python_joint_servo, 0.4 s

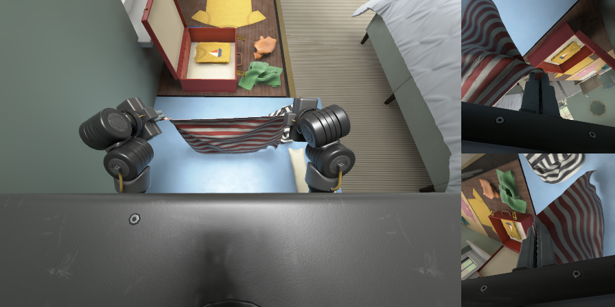R joints 2 -6 -4 140 -24 -102 -65, 458 -188 1124, 66 3 -75, -75 4 -66, 2. L joints 2 0 -9 141 34 -99 -86, 462 224 1123, 68 -20 -71, 69 50 53, 2. Torso joints 946. Base. Head 0 66. Camera 110 0 1618, 41 0 -91, 0 -100 0
right.servo_j([0.036, -0.102, -0.068, 2.450, -0.424, -1.788, -1.126])
right.gripper.move(0.002)
left.servo_j([0.028, 0.000, -0.158, 2.461, 0.588, -1.732, -1.507])
left.gripper.move(0.002)
torso.move(0.946)
base.move(0.000, 0.000, 0.000)
head.move(-0.002, 1.153)

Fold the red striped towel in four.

right.servo_j([0.182, -0.102, -0.055, 2.416, -0.444, -1.759, -1.116])
right.gripper.move(0.000)
left.servo_j([0.147, -0.014, -0.154, 2.431, 0.463, -1.662, -1.212])
left.gripper.move(0.000)
